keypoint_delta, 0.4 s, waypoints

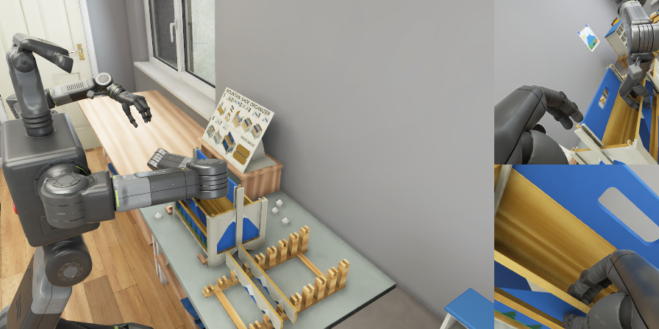R -179 752 1056, 0 100 -1, 87 1 50, 4, tips 14 37 124, 24 55 126, 6 56 125, -10 40 59, -20 37 56. L -403 537 1281, 44 87 -23, -76 50 41, 60, tips 15 -9 124, 24 -84 125, 6 -84 125, -10 -40 66, -21 -39 60. Base. Camera 1719, 2 49 87, 100 -4 0

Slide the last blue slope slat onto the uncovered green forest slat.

R500539500504499503496499498t502519493i497488495m499491496r500500499l501500500 L500499500504498498497503502t500499500i500500500m500500500r500500500l500501499 B500500500
